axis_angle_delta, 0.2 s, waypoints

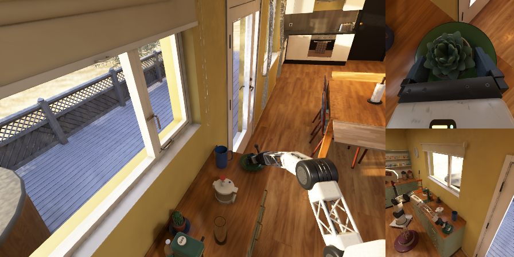R 1028 -187 941, 76 7 -64, 10 -100 0, 94. Camera -95 564 2142, 81 -20 -55, -30 -95 -10

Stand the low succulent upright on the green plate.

position: -1.8 -0.2 1.5; rotation: 0.16 -0.99 0.03 0.1
